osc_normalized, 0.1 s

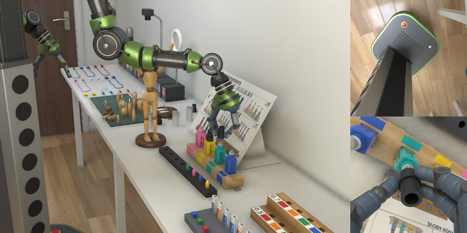R 271 -656 156, -1 10 -99, -4 99 11, 16, tips 0 -18 145, 12 15 145, -12 15 146. L 235 159 244, 0 0 -100, 57 -82 0, 126, tips 0 75 145, 12 -74 147, -12 -74 147. Base. Camera -922 -1284 697, 77 53 -34, 57 -82 1

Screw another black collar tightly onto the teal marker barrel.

[0.003, 0.000, 0.001, -0.001, -0.004, 0.003, 0.98, 0.000, 0.000, 0.000, 0.000, 0.000, 0.000, 0.000, 0.000, 0.000, 0.000, 0.000, 0.000, 0.000, 0.000, 0.000, -1.00, 0.000, 0.000, 0.000, 0.000, 0.000, 0.000, 0.000, 0.000, 0.000, 0.000, 0.000, 0.000]
